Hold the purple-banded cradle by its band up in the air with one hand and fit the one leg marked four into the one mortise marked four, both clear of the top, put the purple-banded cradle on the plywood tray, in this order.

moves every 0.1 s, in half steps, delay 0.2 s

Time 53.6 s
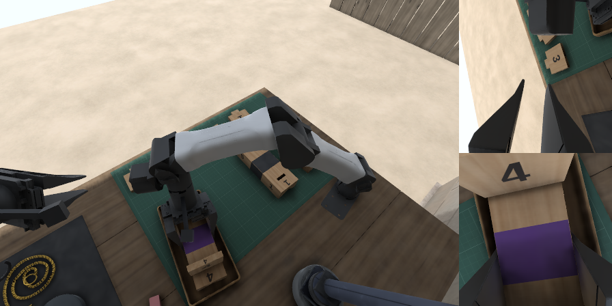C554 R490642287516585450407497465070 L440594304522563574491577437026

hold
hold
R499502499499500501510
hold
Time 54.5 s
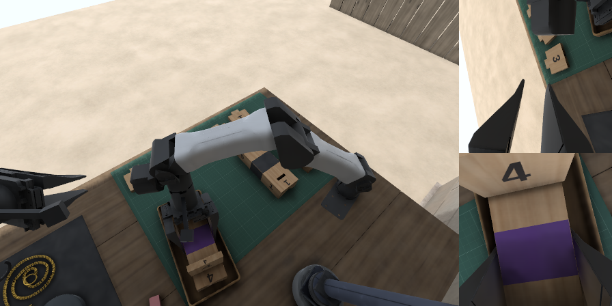C554 R490642287517584449406498465075 L440594304522563574491577437026

R487418525497508511500
R488412522495508512500
R491410519495510515500
R492410518495512515500
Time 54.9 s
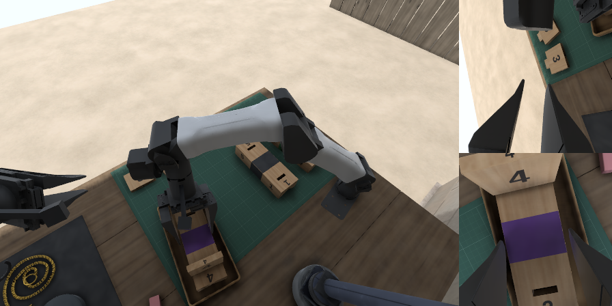C554 R488632290511584448405493469075 L440594304522563574491577437026

R496422514495512512500
R498442507495508510500
R500466503
hold
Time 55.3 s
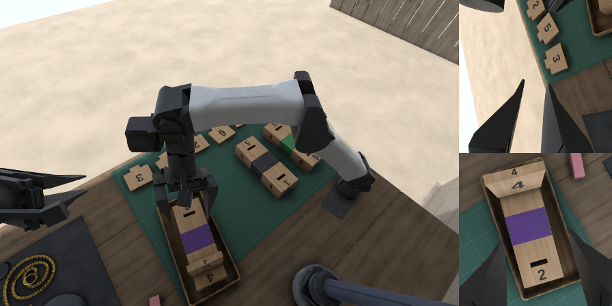C554 R486615294498583445405482476075 L439594304522563574491577437026

R500492500499502501500
hold
hold
R501496499
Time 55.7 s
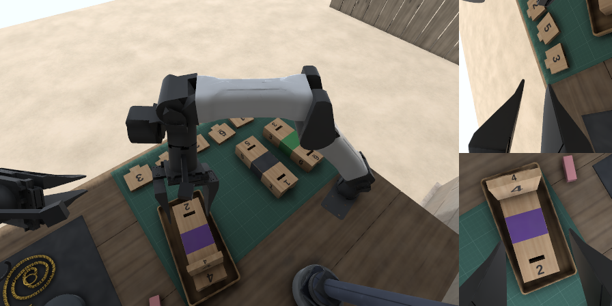C554 R486613294496583444405480477075 L440594304522563574491577437026

hold
hold
hold
hold
